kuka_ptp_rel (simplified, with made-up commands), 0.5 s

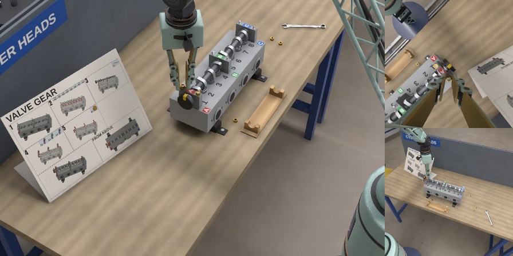R joints 0 30 104 0 46 -129, 763 -6 204, 0 0 -100, 78 62 0, 20. Torso joints 120. Camera 59 1106 1438, 35 -58 -74, -86 -51 0

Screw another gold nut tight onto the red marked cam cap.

PTP_REL {A1 0.00, A2 0.04, A3 -0.03, A4 0.02, A5 0.03, A6 14.89}
GRIP(0.0)
